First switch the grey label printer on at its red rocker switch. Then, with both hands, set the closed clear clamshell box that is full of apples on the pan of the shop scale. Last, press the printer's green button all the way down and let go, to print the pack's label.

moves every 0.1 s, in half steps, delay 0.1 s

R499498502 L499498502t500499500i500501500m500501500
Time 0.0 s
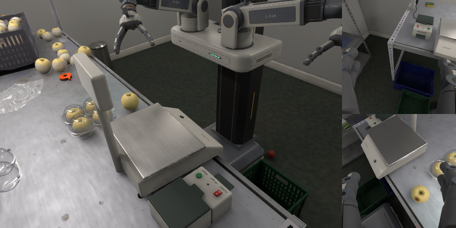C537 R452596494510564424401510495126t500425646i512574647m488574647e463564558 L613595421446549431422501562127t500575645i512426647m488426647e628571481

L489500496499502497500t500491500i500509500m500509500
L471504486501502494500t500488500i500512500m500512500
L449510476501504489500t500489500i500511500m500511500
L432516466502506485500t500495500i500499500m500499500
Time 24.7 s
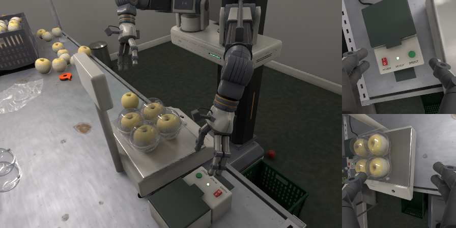C537 R450602463496582443447546571108t500437646i512563647m488562646e464558519 L511630366468589467474525593101t500560646i512442647m488442647e536577412

L512508486480506491500
L509504492485504494500
hold
L502498501
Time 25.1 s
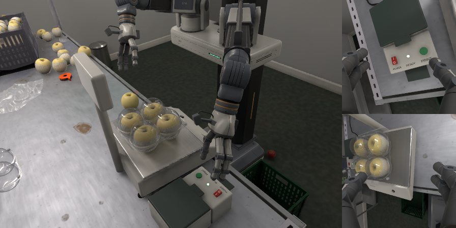C537 R450602463496582443447546571108t500437646i512563647m488562646e464558519 L513631363471586459478536591101t500560646i512442647m488442647e536580414

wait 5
R500496504
hold
hold
hold
R501498503 L494500490
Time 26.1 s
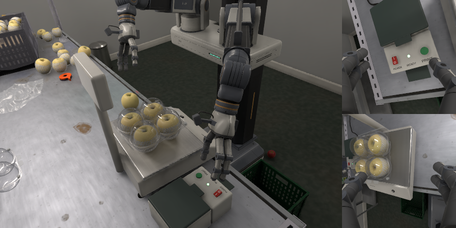C537 R450602463496582443447546571108t500437646i512563647m488562646e464558519 L513631363471586459478536591101t500560646i512442647m488442647e536580414

L485506478
L479516472
L480522475
L488524484
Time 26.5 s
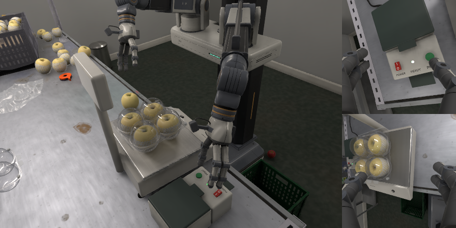C537 R450602463496582443447546571108t500437646i512563647m488562646e464558519 L510635358471586459478536591101t500560646i512442647m488442647e533583409

L494524494
L499524502
L498522503
L501520503
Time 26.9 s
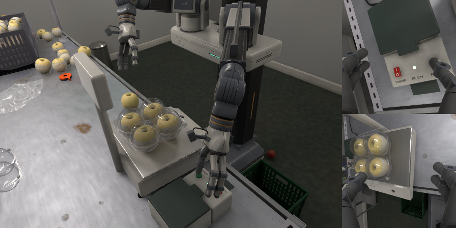C537 R450602463496582443447546571108t500437646i512563647m488562646e464558519 L509640357471586459478536591101t500560646i512442647m488442647e533587408

L501520503
L501514503
L502510501
L501494498
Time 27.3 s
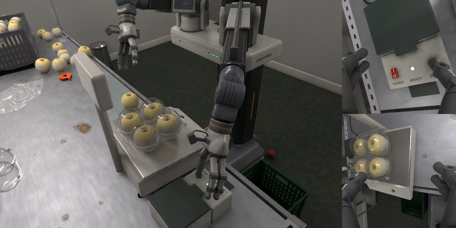C537 R450602463496582443447546571108t500437646i512563647m488562646e464558519 L509642358470586459478535591099t500557646i512442647m488442647e533589407

L503474499
L506448506t500502500
L513430514
L522416526
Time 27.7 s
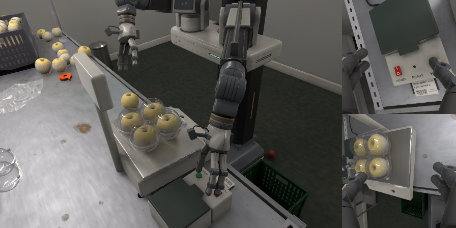C537 R450602463496582443447546571108t500437646i512563647m488562646e464558519 L510634358471586459478536591101t500560646i512442647m488442647e533582408

L531412534
L533416535t500499500
L529428530
L519444523
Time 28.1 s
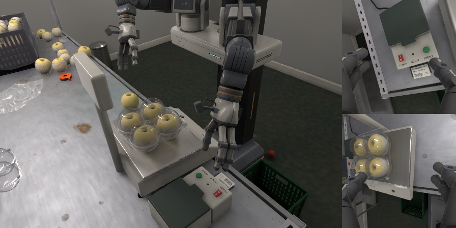C537 R450602463496582443447546571108t500437646i512563647m488562646e464558519 L516618364471586458478536591101t500559646i512442647m488442647e539569415

L513460517
L507478511
hold
hold
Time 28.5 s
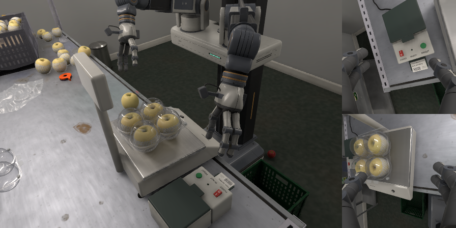C537 R450602463496582443447546571108t500437646i512563647m488562646e464558519 L517613366471586459478536591100t500559646i512442647m488442647e540565417

hold
hold
L501496503
hold
